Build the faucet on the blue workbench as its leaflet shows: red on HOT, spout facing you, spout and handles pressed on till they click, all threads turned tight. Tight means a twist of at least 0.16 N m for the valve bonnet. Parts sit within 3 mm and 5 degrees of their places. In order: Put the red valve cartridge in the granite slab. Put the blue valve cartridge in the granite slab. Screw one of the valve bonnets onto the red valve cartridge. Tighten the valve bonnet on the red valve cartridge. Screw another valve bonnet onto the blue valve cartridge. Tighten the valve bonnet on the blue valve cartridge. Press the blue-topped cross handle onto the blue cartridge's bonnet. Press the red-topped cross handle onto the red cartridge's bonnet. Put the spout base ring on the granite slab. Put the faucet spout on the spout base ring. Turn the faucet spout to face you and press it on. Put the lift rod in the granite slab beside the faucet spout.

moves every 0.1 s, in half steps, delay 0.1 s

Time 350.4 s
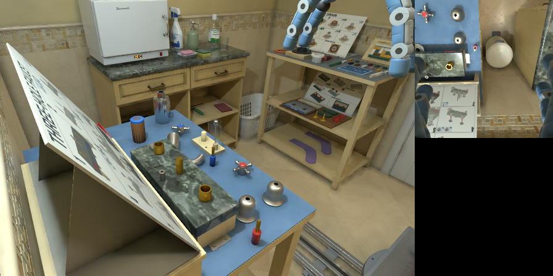C532 R545524338499600500560500420126t518426647i518574647m482574647r482426647e640459343

hold
B500495500
B500483500
B500466500
B500452500
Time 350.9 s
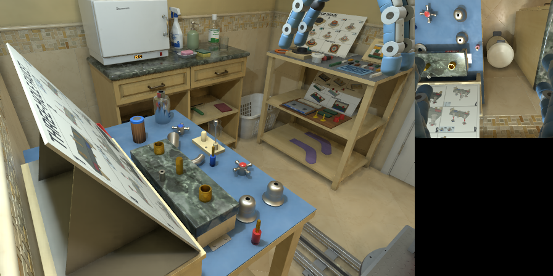C532 R543524341499600500560500420126t518426647i518574647m482574647r482426647e638459345

B500444500
B500443500
B501448500
B501460500
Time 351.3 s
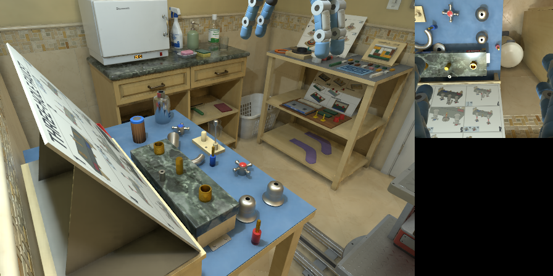C532 R529524359499600500560500420126t518426647i518574647m482574647r482426647e626459362

B500476500
hold
hold
hold
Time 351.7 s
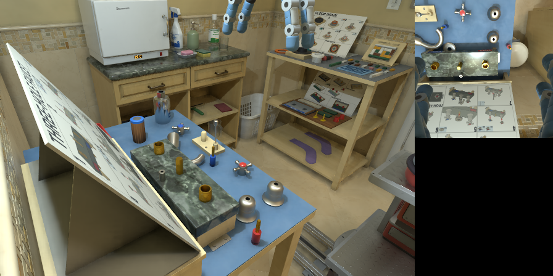C532 R524524366500600499560500420126t518426647i518574647m482574647r482426647e618459372

hold
hold
R500524488500494500500t500501500i500499500m500499500r500501500
R501548476500488500500t500504500i500496500m500496500r500504500
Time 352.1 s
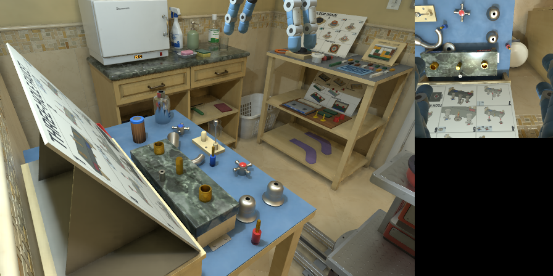C532 R524524365499600500561500420126t518426647i518574647m482574647r482426647e619459371

R501566466500486500500t500508500i500493500m500493500r500508500
R503572464500484500500t500510500i500491500m500491500r500509500
R501576462500482500500t500510500i500490500m500490500r500510500
R501576462500482500500t500508500i500490500m500490500r500510500
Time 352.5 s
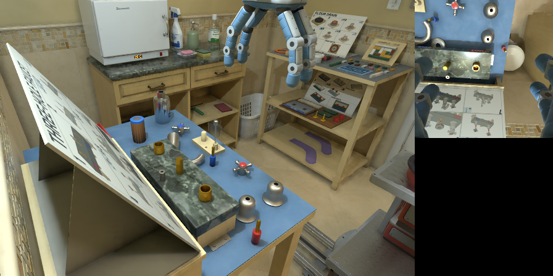C532 R524538358500600500569500428112t518436647i518564647m482564647r482436647e617459369

R501576462500482500500t500506500i500489500m500489500r500510500
R501576462500484500500t500505500i500489500m500489500r500511500
R503574462500484500500t500505500i500489500m500489500r500511500
R503574462500482500500t500507500i500490500m500490500r500511500
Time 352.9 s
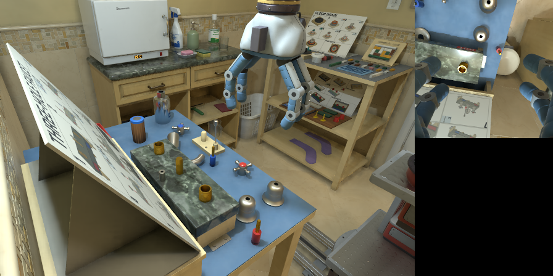C532 R524554351500600500577500437090t518445647i518551647m482551647r482449647e613461367

R503574462498482500500t500508500i500489500m500489500r500511500
R501576462498482500500t500508500i500489500m500489500r500511500
R501576462500482500500t500508500i500489500m500489500r500511500
R501576462500484500500t500508500i500489500m500489500r500511500
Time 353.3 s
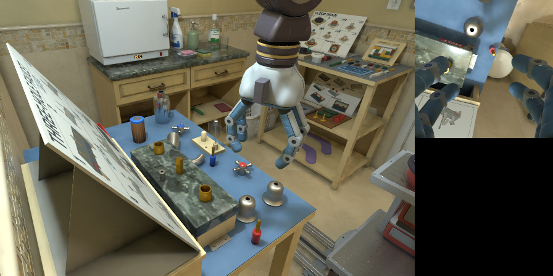C532 R525570343500600500585500447067t518455647i518538647m482538647r482463647e607463363

R501574462500484502500t500509500i500493500m500493500r500506500
R501572464500484502500t500509500i500494500m500494500r500506500
R503562470500484500500t500510500i500495500m500495500r500505500
R501548478498488500500t500506500
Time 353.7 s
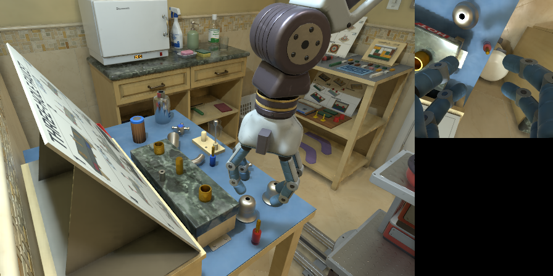C532 R525585335500600501591500458046t518466647i518528647m482528647r482472647e600467358

R502526486t500506500
Rt500504499i500495499m500495499r500505499
R500500500500500500500i500500499m500500499r500500499
Ri500501500m500501500r500499500
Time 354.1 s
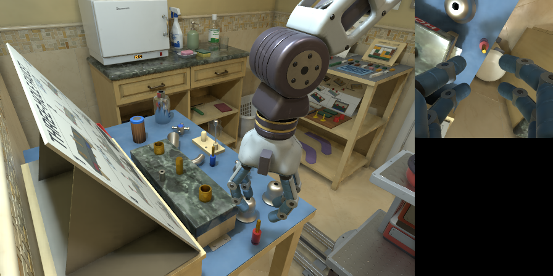C532 R525590332500600500592500461034t518474647i518524647m482524647r482476647e596470356

hold
R500498500
hold
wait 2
R500526498
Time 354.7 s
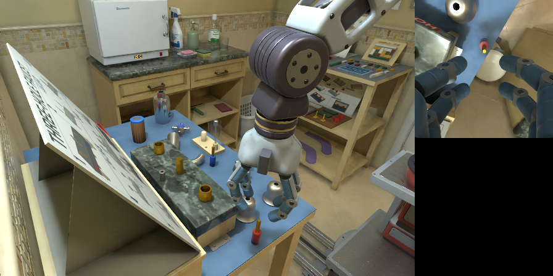C532 R525590332500600500592500461035t518474646i518525647m482525647r482475647e596470356

R500552496
R498566494
R500558496
R500552498
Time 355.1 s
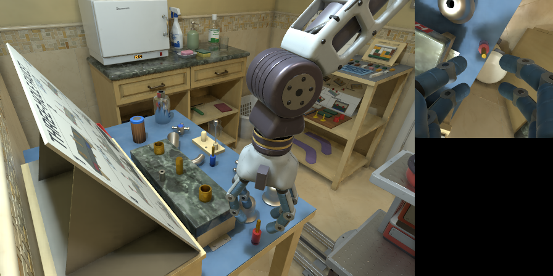C532 R525598332500600500592500461035t518474646i518525647m482525647r482475647e592473354

R500542498
R500526500
hold
R500500500
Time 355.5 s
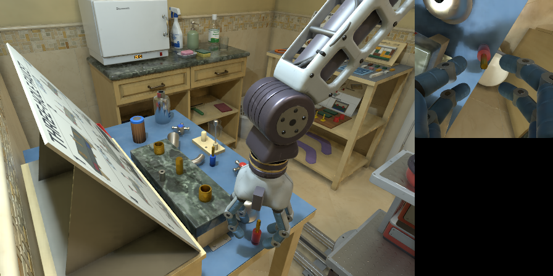C532 R525607331500600500592500461035t518474646i518525647m482525647r482475647e587476352

hold
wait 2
Rt500502501i500496500m500496500r500504500
Rt500504501i500494500m500494500r500505500
Rt500504500r500506500
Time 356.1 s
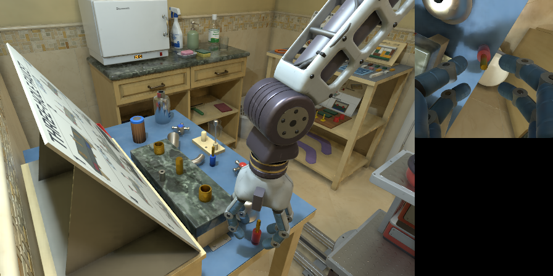C532 R525607331500600500592500461032t518475647i518524647m482524647r482476647e587476352

Rt500506500i500494500m500494500r500506500
Rt500506500i500494500m500494500r500506500
Rt500505500i500494500m500494500r500506500
Rt500506500i500494500m500494500r500506500
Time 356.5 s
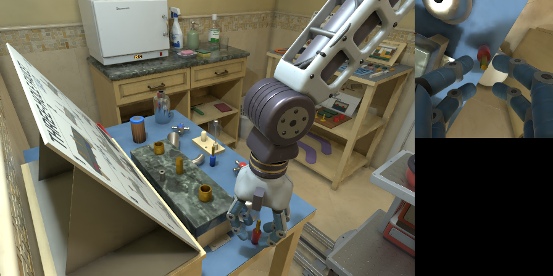C532 R525607331500600500592500461018t518482647i518516647m482516647r482483647e587476352

Rt500506500i500494500m500494500r500506500
Rt500505500i500494500m500494500r500506500
Rt500506500i500494500m500494500r500506500
Rt500501500i500499500m500494500r500506500
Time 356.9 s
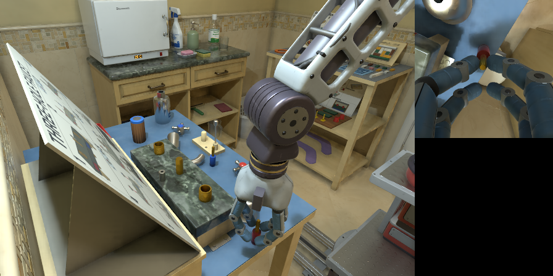C532 R525607331500600500592500461006t518489647i518510647m482509647r482490647e587476352

Rt500503498i500495497m500496498r500504498
Rt500506497i500489495m500493496r500507496
Rt500510495i500485493m500488493r500512493
R498484500
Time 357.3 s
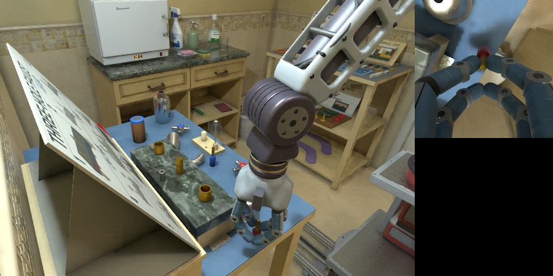C532 R525607331500600500592500461004t518489647i518509647m482506646r482494646e587476352

R496458502t500510496i500486494
R486430506
R472412513
R455406519
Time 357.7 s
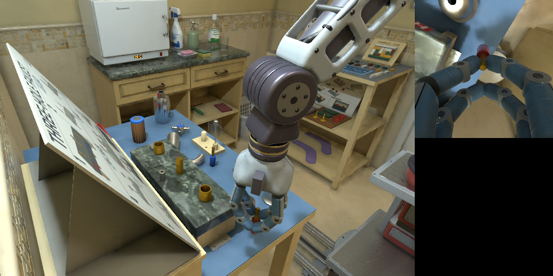C532 R523597332500600500592500461003t518490646i518509647m482506646r482494646e591473354

R441412526
R427434532
R417462538
R419486536
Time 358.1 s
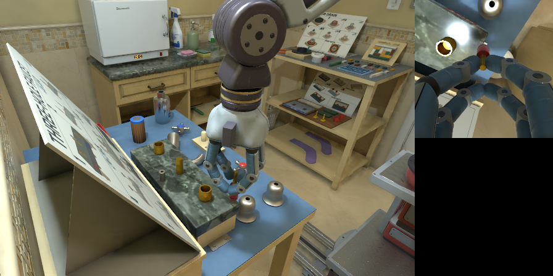C532 R510580338500600500592500461003t518490647i518509647m482506646r482494646e592472358

R433496530
R457500521
hold
R496500502
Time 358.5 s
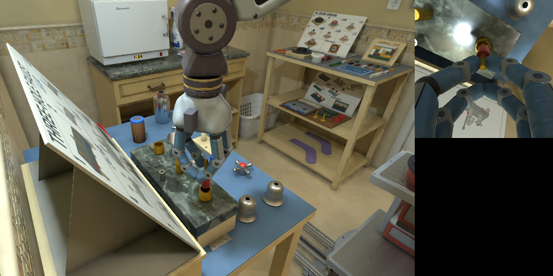C532 R498580343500600500592500461003t518490647i518509647m482506646r482494646e583478360

hold
hold
R502502500
R502506500
R502508500
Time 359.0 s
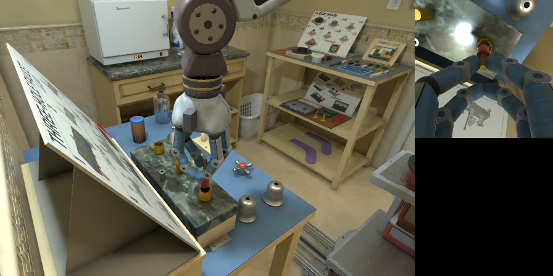C532 R498580344500600500592500461003t518490647i518509647m482506646r482494646e583478360

R500510500
R500514500
R500520500
R502522500
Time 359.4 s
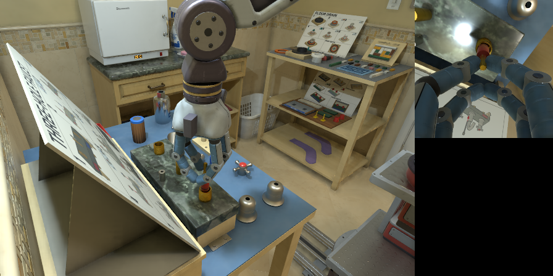C532 R498582343500600500592500461003t518490647i518509647m482506646r482494646e582479360

R500522500
R500522500
R500520500
R500512500
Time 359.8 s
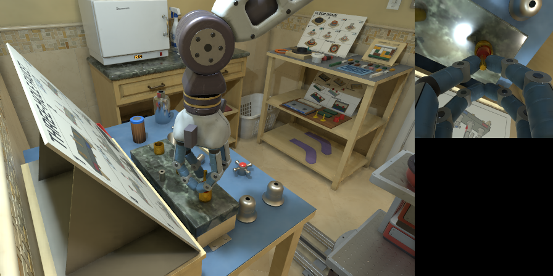C532 R498587343500600500592500461003t518490647i518509647m482506646r482494646e580480360

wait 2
Rt500507497i500489495m500492496r500508496
Rt500502499i500496499m500497499r500503499
Rt500499500i500501500m500501500r500499500
hold
Rt500499500i500501500
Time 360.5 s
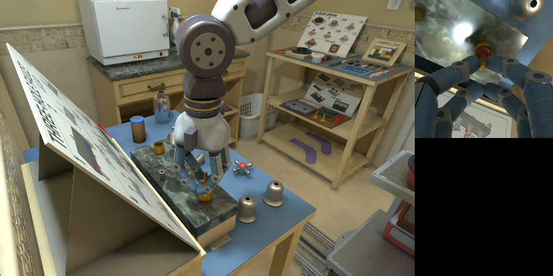C532 R498588343500600500592500461006t518489647i518511647m482507646r482493646e580480359

Rt500499500m500501500r500499500
Rt500497500i500503500m500503500r500497500
Rt500494500i500506500m500508500r500492500
Rt500493500i500507500m500510501r500490501
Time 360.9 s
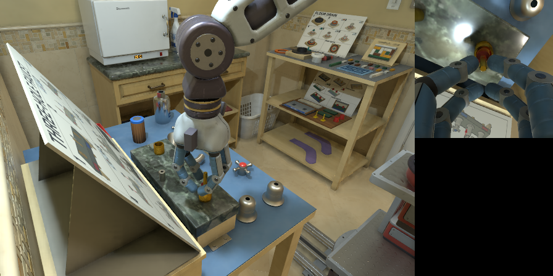C532 R498588343500600500592500461010t518486647i518513647m482509646r482491646e580481359

Rt500496500
hold
Rm500502500r500498500
R500494500
R500470500m500501500r500499500
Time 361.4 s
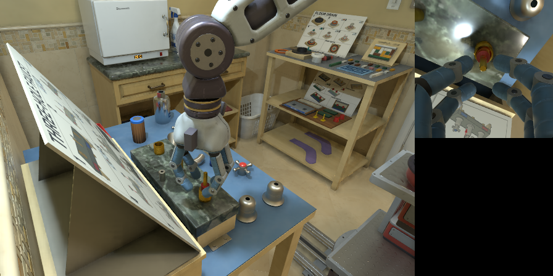C532 R498588343500600500592500461021t518481647i518519647m482518647r482482647e580480360

R500444504
R501434526500502500500
R504442554500506500500
R506464586500508500500
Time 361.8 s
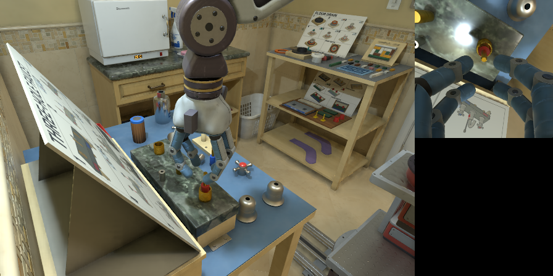C532 R498579345500600500592500461022t518481647i518519647m482519647r482481647e583478361

R509486606500508500500
R509500618500508498500
R509500618500506500500
R507500618502506500500
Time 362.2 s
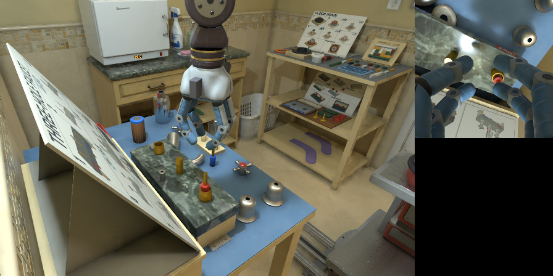C532 R500574366500600499590500456022t518481647i518519647m482519647r482481647e587474370

R509504614502508500500
R507528604500508500500
R507554588500508500500
R504582554502508500500
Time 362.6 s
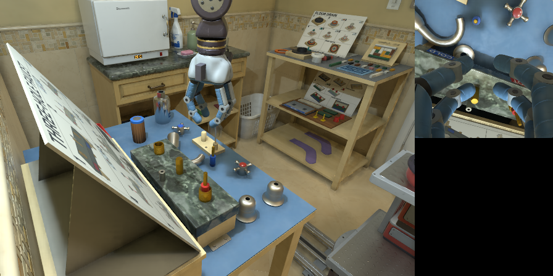C532 R501576389500600499587500451022t518481647i518519647m482519647r482481647e587474380

R503592522502508500500
R502586502
R500564500500504500500
R500536498
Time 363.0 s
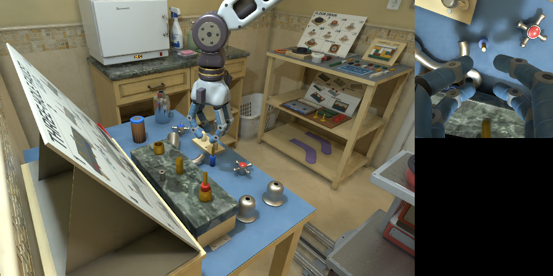C532 R502594396500600500585500447022t518481647i518519647m482519647r482481647e580480384

hold
hold
hold
R500518502
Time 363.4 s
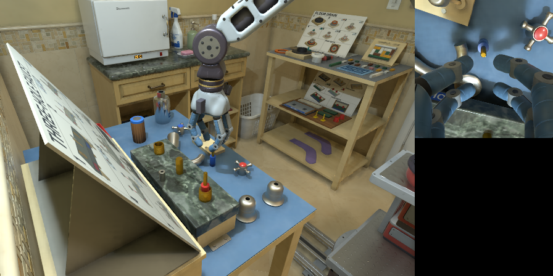C532 R502598396500600500584500446022t518481647i518519647m482519647r482481647e578482384

R500536502
R502544502
R502536500
R500522500
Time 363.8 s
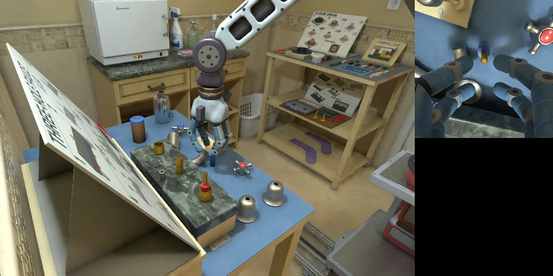C532 R502604396500600500584500446022t518481647i518519647m482519647r482481647e576484385

R500508500
hold
hold
Rt500504500i500495500m500496500r500504500
Rt500505500i500494500m500495500r500505500
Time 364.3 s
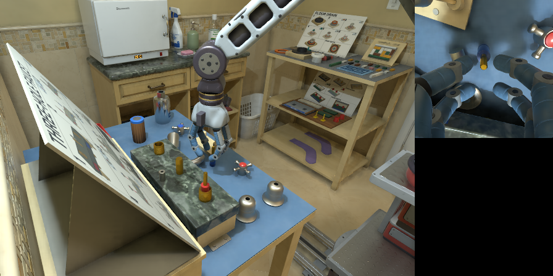C532 R502607396500600500584500446022t518481647i518519647m482519647r482481647e575485385

Rt500505500i500494500m500495500r500505500
Rt500505500i500493500m500494500r500506500
Rt500505500i500494500m500494500r500505500
Rt500505500i500493499m500494500r500506500
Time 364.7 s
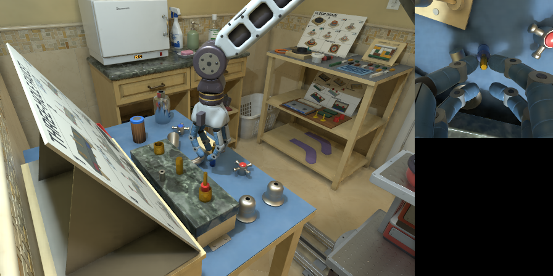C532 R502607397500600500584500446009t518487647i518512647m482513647r482487647e575485385

Rt500500499i500498499m500494500r500506500
Rm500495500r500506500
Rt500506498i500492497m500496498r500504498
Rt500510497i500488495m500492495r500508495
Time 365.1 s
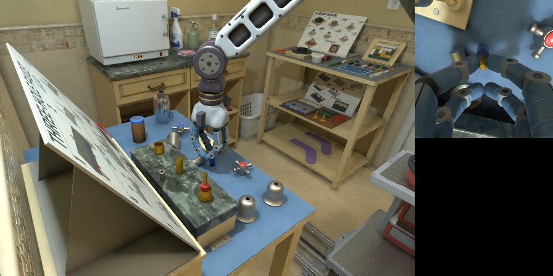C532 R502607396500600500584500446006t518488647i518510647m482507647r482493647e575485385

Rt500512496i500484493m500488493r500512493
hold
R498486500
R496462500
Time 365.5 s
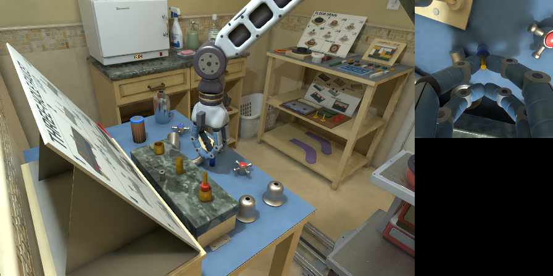C532 R502607396500600500584500446003t518490647i518509647m482506646r482494646e575485385

R486436496
R470420489
R453414483
R443416482
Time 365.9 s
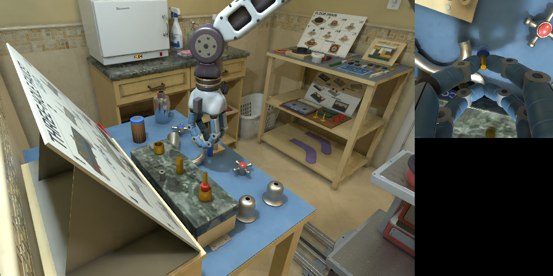C532 R499595395500600500584500446003t518491647i518509647m482506646r482494646e578482384

R431430478
R415452470
R407476469
R409492469
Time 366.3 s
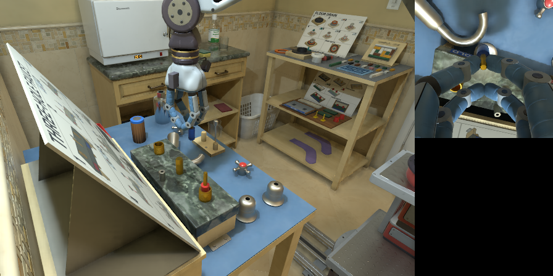C532 R485580391500600500584500446003t518491647i518509647m482506646r482494646e573486381

R421500474
R437502480
R460500485
R482500493
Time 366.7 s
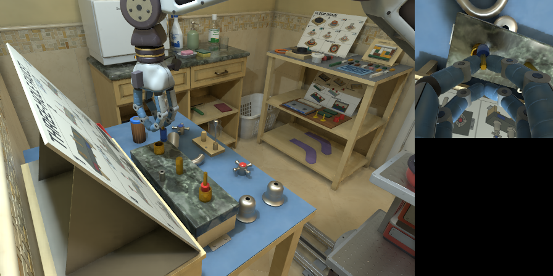C532 R469579385501600500584499446003t518491647i518509647m482506646r482494646e561500379

hold
hold
hold
R502502502
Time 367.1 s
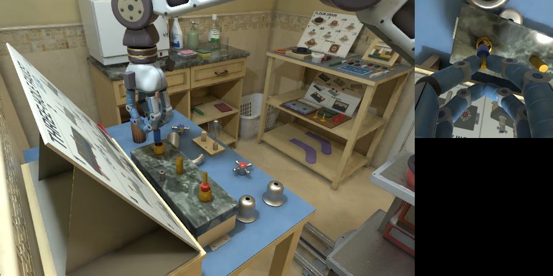C532 R466579384500600500584500446003t518491647i518509647m482506646r482494646e559502378

R504506502
R502508502
R500510500
R500514500
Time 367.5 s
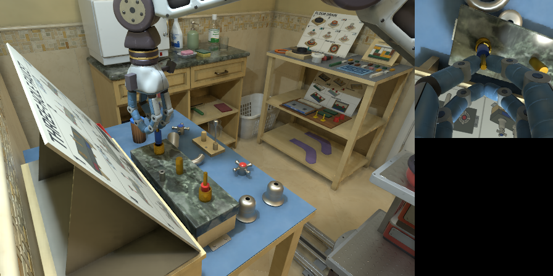C532 R467581384500600500584500446003t518491647i518509647m482506646r482494646e560502379

R500520500
R500522500
R500524500
R500522500
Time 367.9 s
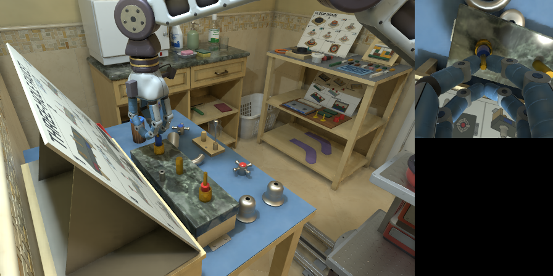C532 R467585384500600500584500446003t518491647i518509647m482506646r482494646e559503379

R500520500
hold
R500504500
hold
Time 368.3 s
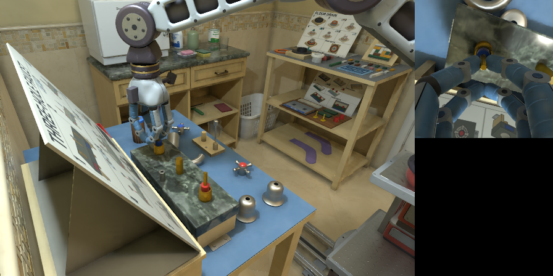C532 R467587384500600500584500446003t518491647i518509647m482506646r482494646e559504379

hold
Rt500507497i500488495m500492496r500508496
Rt500503499i500496499m500497499r500503499
Rt500499500i500501500m500501500r500499500
hold
Rt500499500m500501500r500499500
Rt500499500i500501500
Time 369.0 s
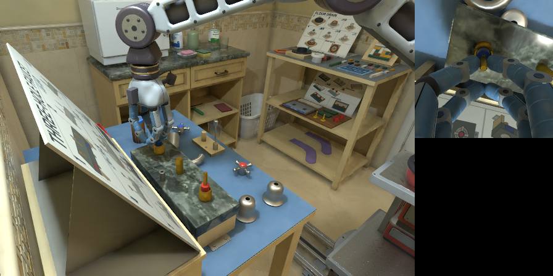C532 R467588384500600500584500446006t518489647i518511648m482507646r482493646e559504379

Rt500497500i500503500m500503500r500497500
Rt500494499i500507499m500507500r500493500
Rt500491499i500509499m500511500r500489500
Rt500490500i500510500m500513501r500487501
Rt500490500i500510500m500513500r500487500
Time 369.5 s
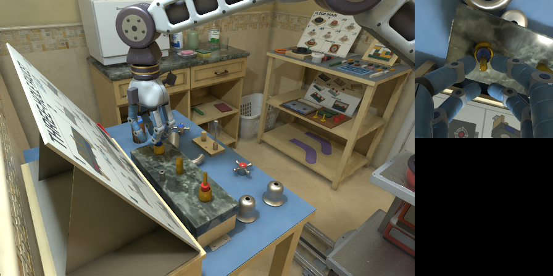C532 R467588384500600500584500446019t518482646i518517647m482514646r482486646e559504379

Rt500494500m500509500r500491500
hold
hold
R500494500
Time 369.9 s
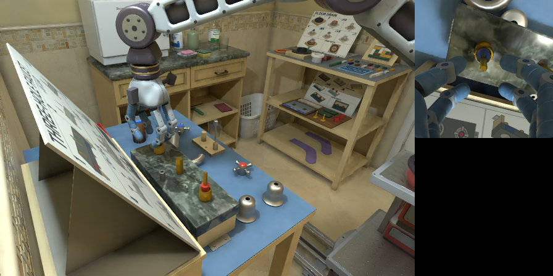C532 R467588384500600500584500446037t518473646i518526647m482526646r482474646e559504379

R500470500
R502442500
R514420496
R534418491
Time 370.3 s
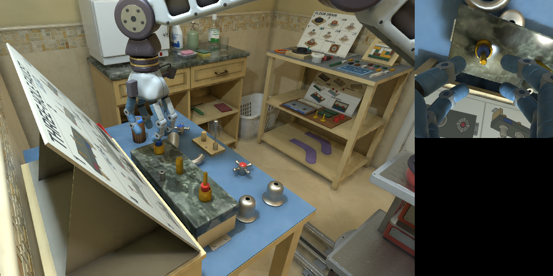C532 R467582384500600500584500446038t518473646i518527647m482527646r482473646e560502379

R568442484
R597478477
R613496473
R615500473
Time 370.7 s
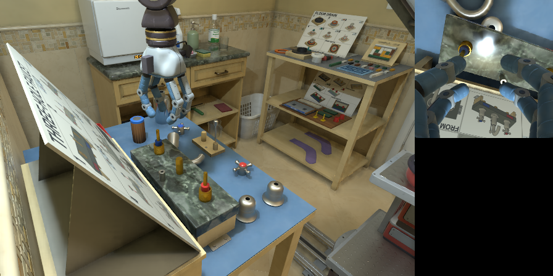C532 R479571381500600500584500446038t518473646i518527647m482527646r482473646e572487377

R615498473
R615500473
R615498475
R615500475
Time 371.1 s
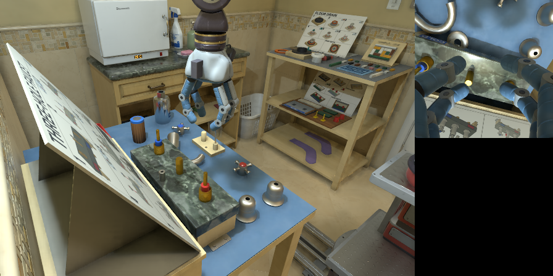C532 R503570376499600500584500446038t518473646i518527647m482527646r482473646e591471374

R615498473
R613502473
R609514475
R599532477
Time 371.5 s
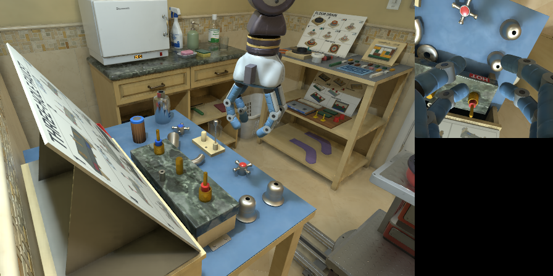C532 R527571371499600500584500446038t518473646i518527647m482527646r482473646e610462372

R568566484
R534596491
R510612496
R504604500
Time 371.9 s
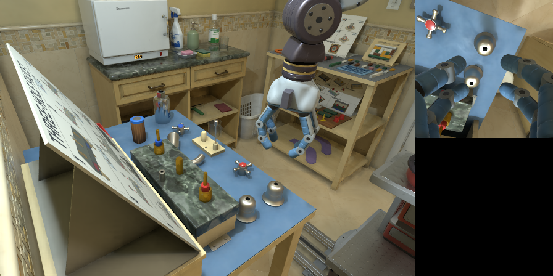C532 R542583367500600500584500446038t518473646i518527647m482527646r482473646e614460371

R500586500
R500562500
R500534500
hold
